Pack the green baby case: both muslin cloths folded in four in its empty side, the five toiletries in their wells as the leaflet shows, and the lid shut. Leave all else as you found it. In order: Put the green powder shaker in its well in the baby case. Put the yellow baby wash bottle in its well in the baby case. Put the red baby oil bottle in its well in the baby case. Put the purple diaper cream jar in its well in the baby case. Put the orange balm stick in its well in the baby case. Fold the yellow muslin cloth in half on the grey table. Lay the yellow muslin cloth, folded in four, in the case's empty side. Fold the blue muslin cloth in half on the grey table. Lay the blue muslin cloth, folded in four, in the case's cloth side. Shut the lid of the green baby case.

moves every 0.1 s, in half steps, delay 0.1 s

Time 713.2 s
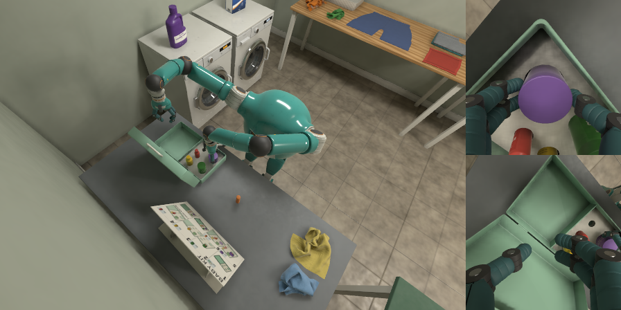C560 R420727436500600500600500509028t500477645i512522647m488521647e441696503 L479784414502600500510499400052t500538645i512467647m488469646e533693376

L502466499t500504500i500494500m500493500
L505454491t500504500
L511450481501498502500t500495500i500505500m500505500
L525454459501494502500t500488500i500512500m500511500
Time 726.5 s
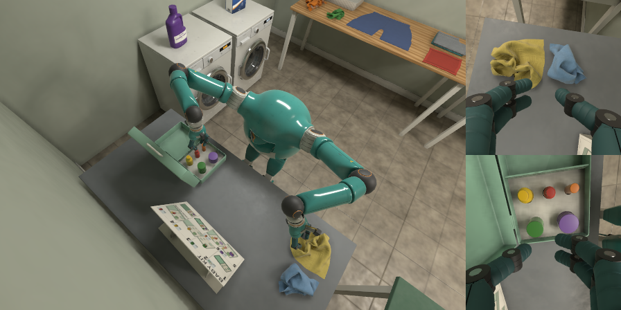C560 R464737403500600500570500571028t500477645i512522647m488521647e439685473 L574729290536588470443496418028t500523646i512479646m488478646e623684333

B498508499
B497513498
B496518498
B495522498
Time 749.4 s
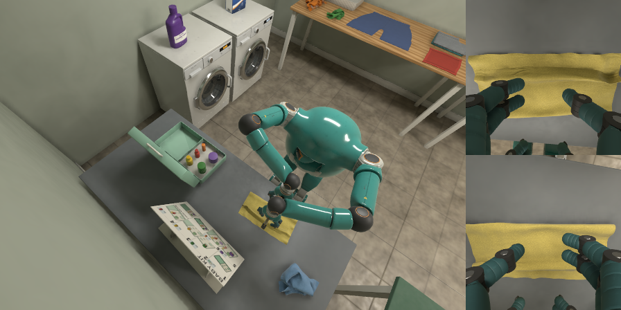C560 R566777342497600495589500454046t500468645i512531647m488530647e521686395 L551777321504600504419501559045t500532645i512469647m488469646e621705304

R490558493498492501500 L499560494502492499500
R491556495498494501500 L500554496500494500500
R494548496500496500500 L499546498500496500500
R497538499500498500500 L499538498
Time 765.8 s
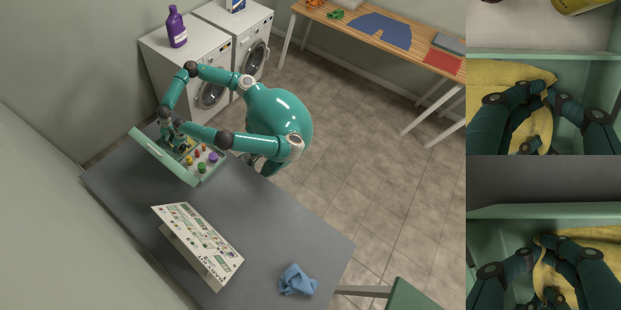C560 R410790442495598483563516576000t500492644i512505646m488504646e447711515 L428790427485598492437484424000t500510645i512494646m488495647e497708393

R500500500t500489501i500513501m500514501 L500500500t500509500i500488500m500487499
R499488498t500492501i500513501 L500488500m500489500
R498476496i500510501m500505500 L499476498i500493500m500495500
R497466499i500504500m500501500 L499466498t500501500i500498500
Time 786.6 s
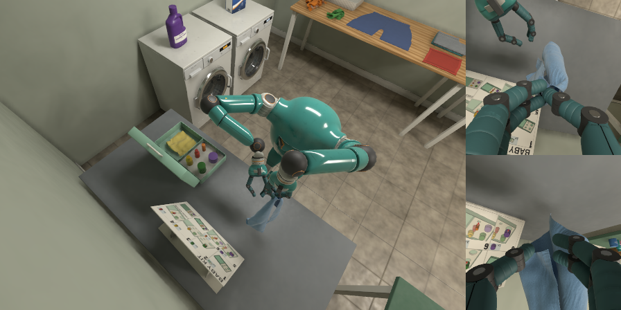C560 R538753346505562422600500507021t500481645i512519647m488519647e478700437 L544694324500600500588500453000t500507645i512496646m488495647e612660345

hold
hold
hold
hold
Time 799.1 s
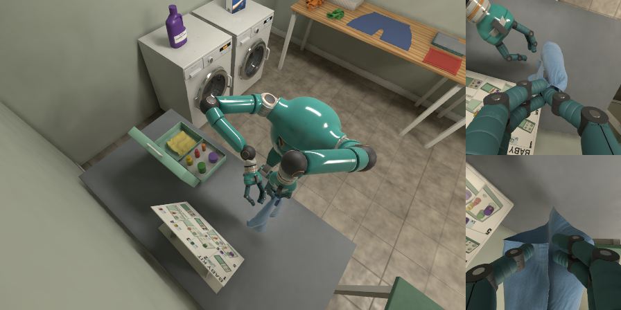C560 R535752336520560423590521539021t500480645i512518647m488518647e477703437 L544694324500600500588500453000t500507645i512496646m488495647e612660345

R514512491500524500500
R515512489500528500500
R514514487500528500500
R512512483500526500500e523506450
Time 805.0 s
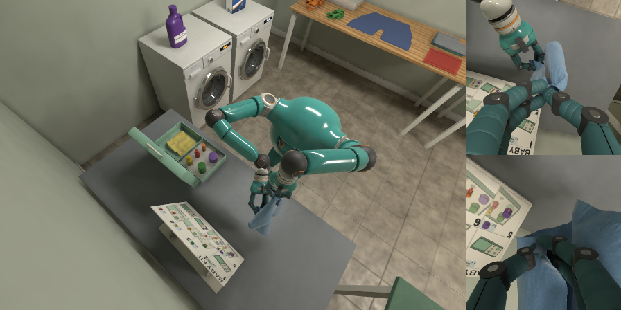C560 R537751325496562421597521512000t500492646i512501647m488505648e484704421 L545694325500600500587500450000t500507645i512496646m488495647e613660345

R497466554512490503500 L534478526499530498500
R497462565517488503500 L543476531499536498500
R495458575520486506500e492446559 L548478533498542496500
R496458581523484507500e496446562 L549482534496544497500e550492490
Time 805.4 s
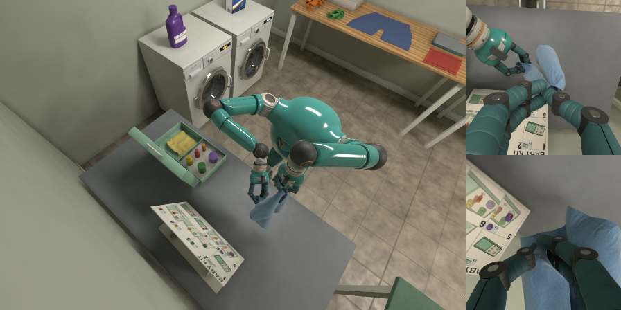C560 R536742341501572430594522524000t500492646i512500647m488505648e482695432 L555689332502600498568497427000t500507645i512496646m488495647e622656344

R499458582525484506500e496456562 L550488536496546497500e549500482
R499462582525484506500e498466556 L550494536498546496500e548506480
R501462581523484507500 L548500537499548498500e548506480
R501462581524484509500 L547508540497548499500e547510478
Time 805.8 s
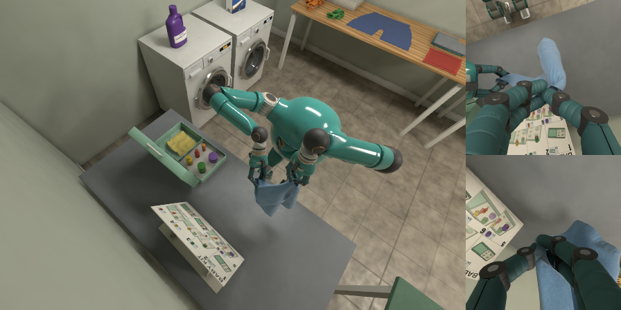C560 R535735357504582442590521537000t500492646i512500647m488505648e481686445 L564688339502600495542495410000t500507645i512496646m488495647e633657340

R503464582524484509500 L548518541496548497500e542520472
R506468583525484510500i500492496 L546526542496550497500e534530464
R506470583525482510500 L545532543497550499500e532532465
R509472584526482512500 L545538545497550499500e533526471
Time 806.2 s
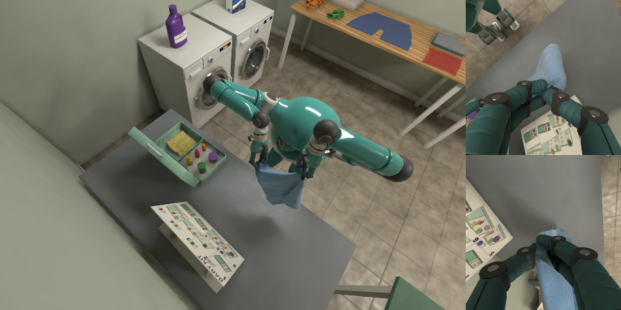C560 R536728375504591458583520551000t500492646i512500646m488505648e482682454 L574693348500600491506491401000t500507645i512497646m488495647e641662334

R511474585524482513500 L543548550497552499500e526530470
R514478582524482513500 L542556551497552499500e523530474
R514484577524484513500 L539562550497550499500
R517488574522484514500 L535564550498548501500
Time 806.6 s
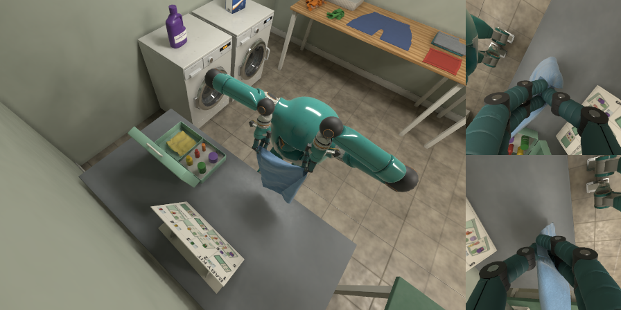C560 R540723396499597476573517566000t500492646i512499646m488505648e484678458 L584706361496599489464488407000t500507645i512497646m488495647e647668329

R518492567522484514500 L529564548498546501500
R519494560519486513500 L526564545498542501500e498524481
R516496548516490510500 L520554537498534501500e492522482
R512498534512492507500 L515540526500524500500
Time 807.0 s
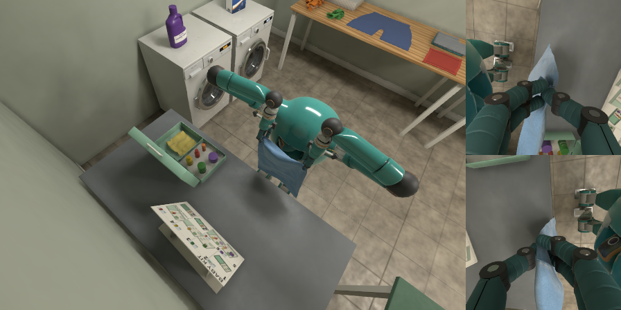C560 R543722408492599488565515575000t500493646i512499646m488505648e486674458 L589719370491599488440486422000t500507645i512497646m488495647e648672325

R507500519 L507520514500514500500
L503506505
hold
L500500500
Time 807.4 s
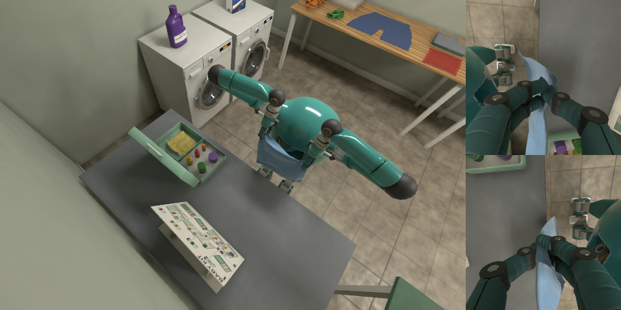C560 R544722410491599489564514576000t500493646i512499646m488505648e487673457 L590721371491599489436486424000t500507645i512497646m488495647e648673325

hold
hold
hold
hold
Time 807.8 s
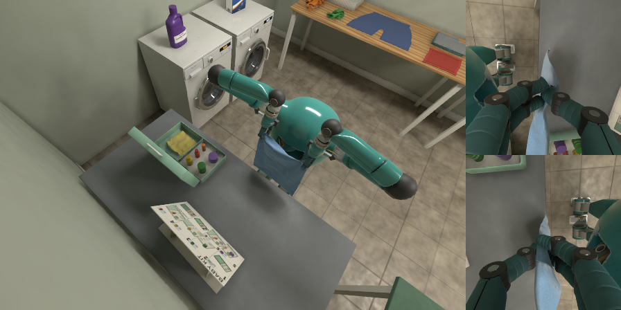C560 R544722410491599489564514576000t500493646i512499646m488505648e487673457 L590721371491599489437486424000t500507645i512497646m488495647e648673325

hold
hold
hold
hold
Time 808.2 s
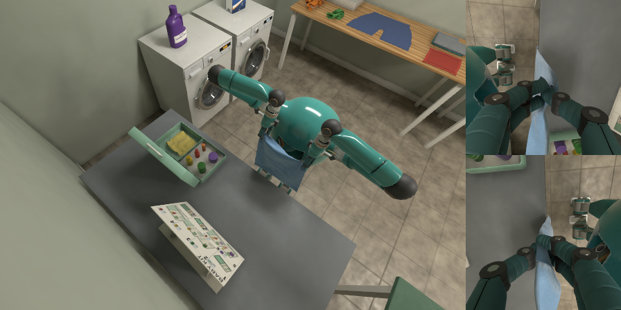C560 R544722410491599489564514576000t500493646i512499646m488505648e487673457 L590721371491599489437486424000t500507645i512497646m488495647e648673325

hold
hold
hold
hold
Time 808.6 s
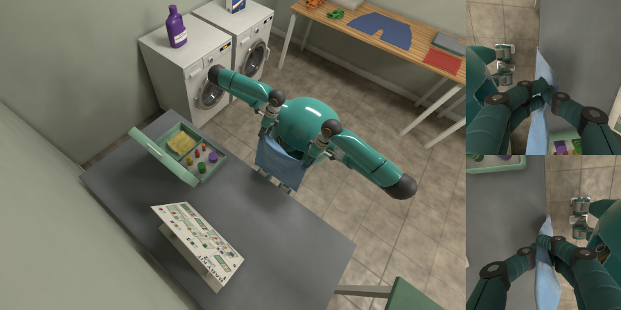C560 R544722410491599489564514576000t500493646i512499646m488505648e487673457 L590721371491599489437486424000t500507645i512497646m488495647e648673325

hold
hold
hold
hold
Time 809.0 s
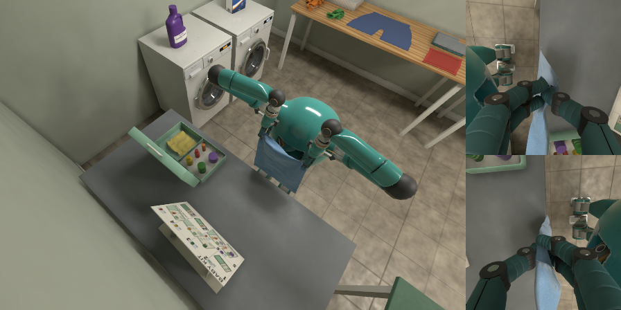C560 R544722410491599489564514576000t500493646i512499646m488505648e487673457 L590721371491599489437486424000t500507645i512497646m488495647e648673325

hold
hold
hold
hold
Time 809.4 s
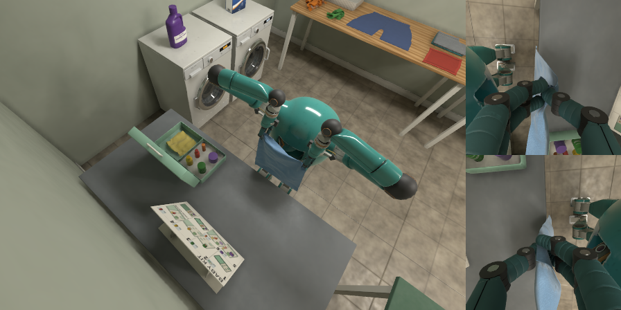C560 R544722410491599489564514576000t500493646i512499646m488505648e487673457 L590721371491599489437486424000t500507645i512497646m488495647e648673325

hold
hold
hold
hold
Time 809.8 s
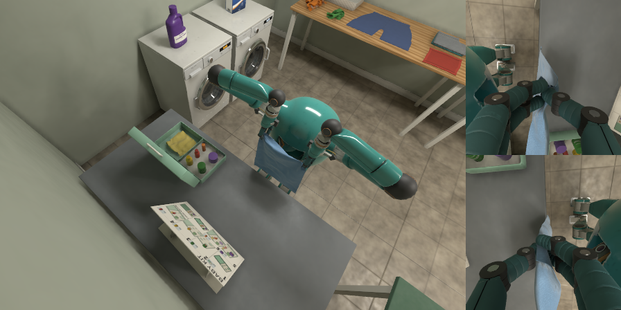C560 R544722410491599489564514576000t500493646i512499646m488505648e487673457 L590721371491599489437486424000t500507645i512497646m488495647e648673325

hold
hold
hold
hold
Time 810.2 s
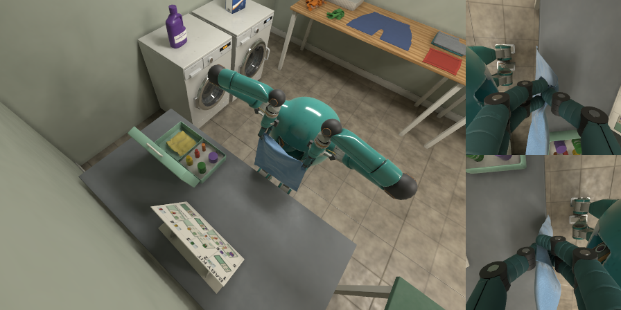C560 R544722410491599489564514576000t500493646i512499646m488505648e487673457 L590721371491599489437486424000t500507645i512497646m488495647e648673325

hold
hold
hold
hold
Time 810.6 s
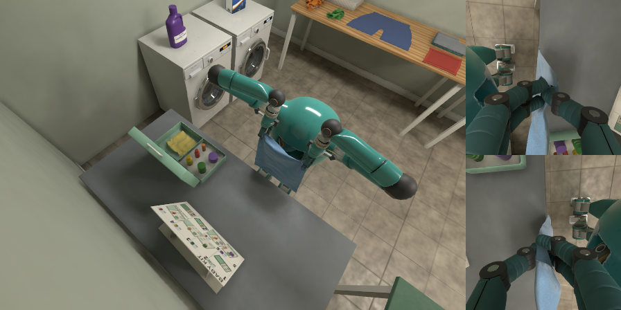C560 R544722410491599489564514576000t500493646i512499646m488505648e487673457 L590721371491599489437486424000t500507645i512497646m488495647e648673325

hold
hold
hold
hold
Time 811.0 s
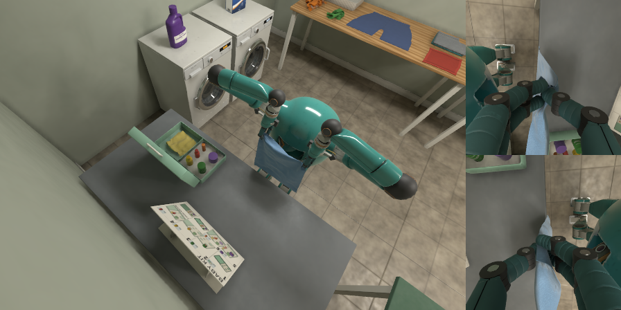C560 R544722410491599489564514576000t500493646i512499646m488505648e487673457 L590721371491599489437486424000t500507645i512497646m488495647e648673325

hold
hold
R501524502505500496500 L501524502505500496500
R502550504509500491500 L503550501509500491500
R502574504513500490500 L503576501515500489500
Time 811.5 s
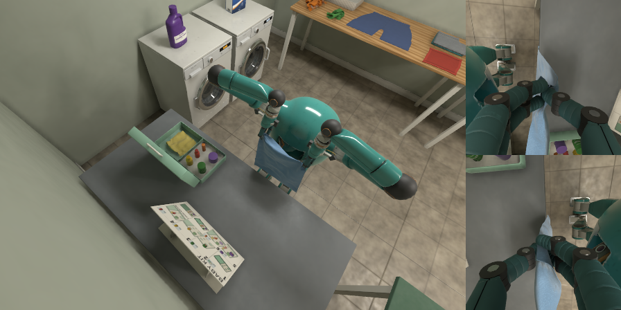C560 R544726410493599492564511576000t500493646i512499646m488505648e486675456 L590724371493599491436489424000t500507645i512497646m488495647e647675323

R499588503515500489500e481532483 L502588499516500488500
R493592494513500490500e480536481 L494590492513500490500
R483584482507500492500 L484582481508500494500
R467566462500500500500 L469566462500500500500
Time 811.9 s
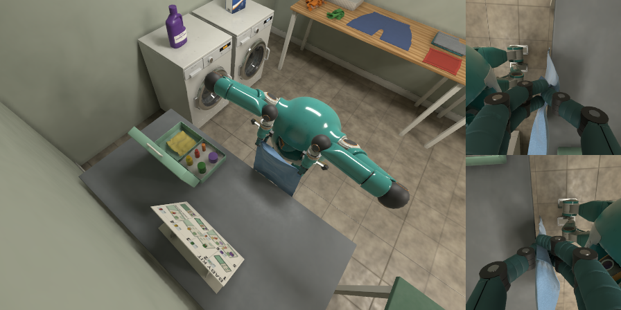C560 R543744409501600501564499577000t500493646i512499646m488505648e481683452 L590742370501600501436502423000t500507645i512497646m488495647e643684317

R454550444490500507500 L454550444493500508500e490526489
R443538430485500511500 L441538431486500513500
R436532424483500515500 L436530424483500515500
R431532420484500514500e492520488 L431532420484500514500
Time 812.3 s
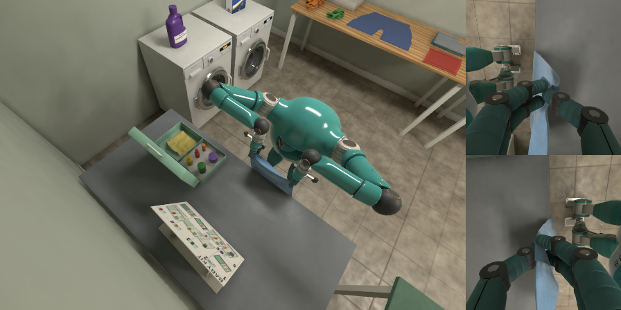C560 R532755397496600495564507576000t500493646i512499646m488505648e478690448 L579753357496600495436493423000t500507645i512497646m488495647e641690315

R433532419485500511500 L430534418485500511500
R433534419486500509500 L433536419489500510500e479526492
R434536421490500507500 L432536421491500509500e479524492
R435538422492500506500 L432538421491500509500e472528493
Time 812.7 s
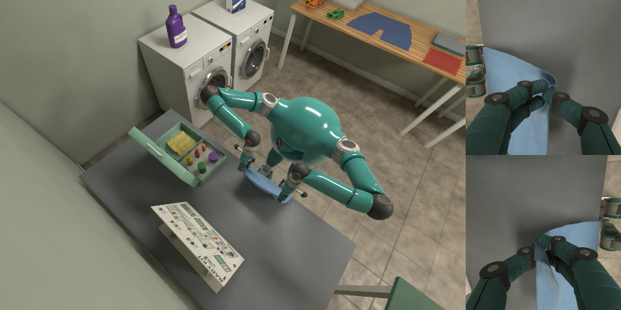C560 R518762379488598486563518575000t500493646i512499646m488505648e477696444 L565761340489598486437482424000t500507645i512497646m488495647e636696312

R436540424493500508500 L435542422492500506500e470532492
R442542428494500505500 L440544429495500504500e471530494
R448544436 L445546435497500504500
R454548444 L451548443
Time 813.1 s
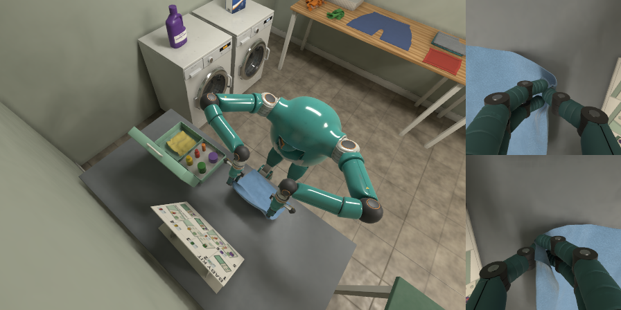C560 R503773362485597482563523574000t500493646i512499646m488505648e477702437 L550772322485597482438477425000t500507645i512497646m488495647e629703311

R459548451500500500500 L457550450500500500500
R464548457502500499500 L461552454502500499500
R468544460501500497500t500513494 L463548460504500498500t500490495
R474538468t500506496i500500498m500495496 L471540467t500496497i500501498m500503497
